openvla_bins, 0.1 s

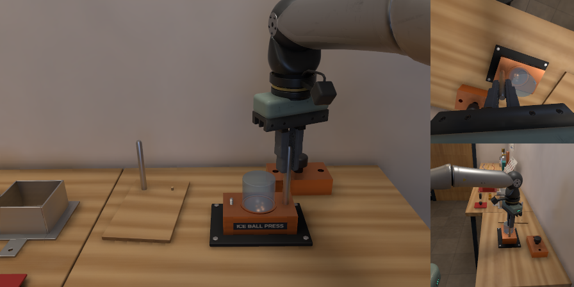R 120 33 625, 2 92 40, -93 17 -33, 11. Base. Camera 409, -2 -91 -40

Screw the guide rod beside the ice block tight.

128 127 128 128 137 132 0 128 128 128
